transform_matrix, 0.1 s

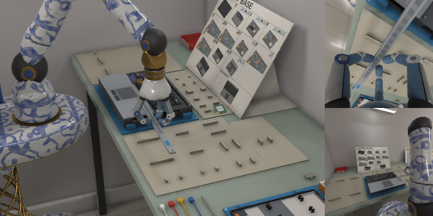R 371 -302 60, -1 0 -100, 100 -5 -1, 21, tips 0 -20 132, 15 9 132, -15 9 132. Base. Camera -65 -1623 832, 29 84 -46, 94 -34 -3
matrix: 0.046 0.999 -0.009 0.371 0.999 -0.046 0.000 -0.302 0.000 -0.009 -1.000 0.060; gripper: 0.021; thumb: 0.000 -0.020 0.132; index: 0.015 0.009 0.132; middle: -0.015 0.009 0.132
base: 0.000 0.000 0.000

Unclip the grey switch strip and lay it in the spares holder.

matrix: 0.019 1.000 -0.009 0.349 1.000 -0.019 0.000 -0.348 0.000 -0.009 -1.000 0.059; gripper: 0.006; thumb: 0.000 -0.017 0.130; index: 0.014 0.007 0.131; middle: -0.014 0.006 0.131
